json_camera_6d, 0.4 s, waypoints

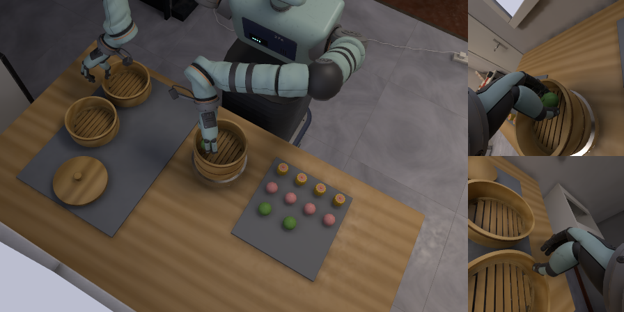R -410 -240 1235, -7 45 89, -96 20 -17, 28, tips 13 19 105, 18 60 105, 4 59 105. L -73 -34 1105, -7 44 89, -29 -87 40, 26, tips 14 -19 105, 17 -58 106, 3 -57 105. Base. Camera 1916, 7 -44 -89
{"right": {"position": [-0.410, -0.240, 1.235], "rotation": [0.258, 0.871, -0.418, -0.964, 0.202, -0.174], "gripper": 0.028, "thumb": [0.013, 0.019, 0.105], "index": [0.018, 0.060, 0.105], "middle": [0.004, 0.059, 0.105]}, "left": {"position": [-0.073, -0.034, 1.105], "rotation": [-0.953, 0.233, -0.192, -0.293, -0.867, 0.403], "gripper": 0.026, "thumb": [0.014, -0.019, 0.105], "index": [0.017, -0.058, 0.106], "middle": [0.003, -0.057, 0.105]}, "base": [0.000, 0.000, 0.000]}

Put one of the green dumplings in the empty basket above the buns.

{"right": {"position": [-0.409, -0.239, 1.235], "rotation": [0.258, 0.871, -0.418, -0.964, 0.202, -0.174], "gripper": 0.028, "thumb": [0.013, 0.018, 0.104], "index": [0.018, 0.059, 0.105], "middle": [0.004, 0.059, 0.105]}, "left": {"position": [-0.071, -0.032, 1.105], "rotation": [-0.954, 0.233, -0.192, -0.292, -0.867, 0.402], "gripper": 0.011, "thumb": [0.014, -0.025, 0.104], "index": [0.017, -0.052, 0.104], "middle": [0.003, -0.055, 0.104]}, "base": [0.000, 0.000, 0.000]}
